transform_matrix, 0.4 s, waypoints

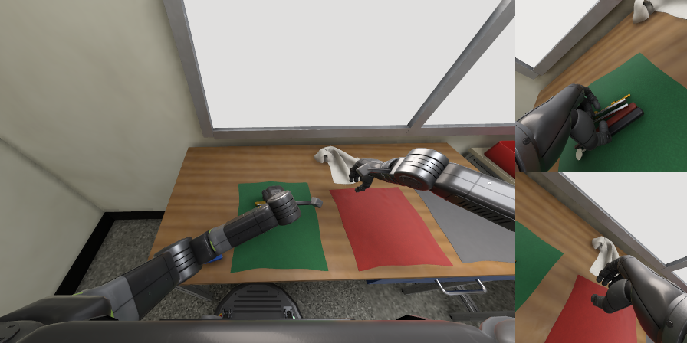R 425 -339 972, 0 1 -100, 100 -1 0, 26, tips 15 27 125, 21 67 125, 4 67 125, -13 67 122, -27 70 109. L 408 -76 856, 4 0 -100, -99 -9 -4, 14, tips 17 -26 106, 17 -68 108, 6 -43 74, -10 -40 66, -21 -40 58. Base. Head 0 49. Camera 72 -3 1445, 66 0 -76, 0 -100 0
right matrix: 0.015 1.000 0.004 0.425 1.000 -0.015 0.006 -0.339 0.006 0.004 -1.000 0.972; gripper: 0.026; thumb: 0.015 0.027 0.125; index: 0.021 0.067 0.125; middle: 0.004 0.067 0.125; ring: -0.013 0.067 0.122; little: -0.027 0.070 0.109
left matrix: 0.093 -0.995 0.043 0.408 -0.996 -0.093 0.000 -0.076 0.004 -0.043 -0.999 0.856; gripper: 0.014; thumb: 0.017 -0.026 0.106; index: 0.017 -0.068 0.108; middle: 0.006 -0.043 0.074; ring: -0.010 -0.040 0.066; little: -0.021 -0.040 0.058
base: 0.000 0.000 0.000
head: -0.001 0.849

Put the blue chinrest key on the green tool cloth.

right matrix: 0.015 1.000 0.004 0.425 1.000 -0.015 0.007 -0.339 0.007 0.004 -1.000 0.972; ring: -0.013 0.068 0.122
left matrix: 0.093 -0.995 0.043 0.408 -0.996 -0.093 0.000 -0.076 0.004 -0.043 -0.999 0.870; thumb: 0.017 -0.027 0.107; middle: 0.006 -0.043 0.075; little: -0.022 -0.040 0.059
